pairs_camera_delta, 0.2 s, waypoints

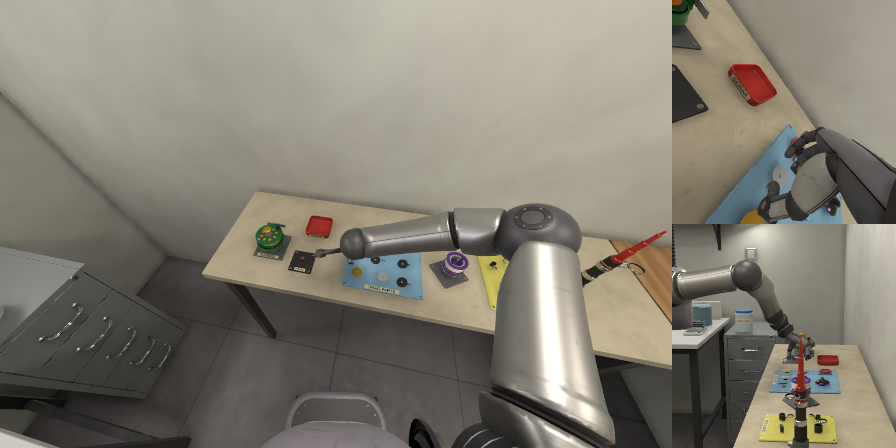R 48 88 687, 3 67 75, 14 -74 66, 23, tips 14 15 91, 13 64 92, 5 37 62, -9 34 56. Base. Camera 619, 0 -66 -75

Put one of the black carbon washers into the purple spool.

position x=+94 y=+9 z=-7 rotation rx=-2.5 ry=-4.7 rz=-17.8 thumb thumb_x=+0 thumb_y=+0 thumb_z=+1 index index_x=+0 index_y=+0 index_z=+0 middle middle_x=+0 middle_y=+0 middle_z=+0 ring ring_x=+0 ring_y=+0 ring_z=+0 | base forward=+0 left=+0 turn_left=+0.0
